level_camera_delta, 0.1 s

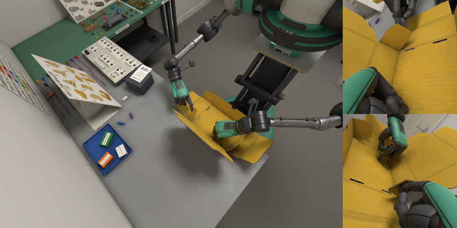R -9 734 456, 10 94 -32, 29 -33 -90, 0, tips 32 78 95, 28 109 122, 5 41 64, -10 38 58, -22 37 55. L 146 744 294, -2 100 -1, 97 2 -25, 0, tips 21 -44 80, 18 -44 123, 6 -43 74, -10 -40 66, -22 -39 60. Base. Camera 1559, -10 87 48, 99 12 0

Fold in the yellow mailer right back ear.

R525495485505513500500t500500500i501501500m500499501r500500500l500500500 L504514499500500498500t500499500i498488504m500500500r500500500l501500500 B500500500
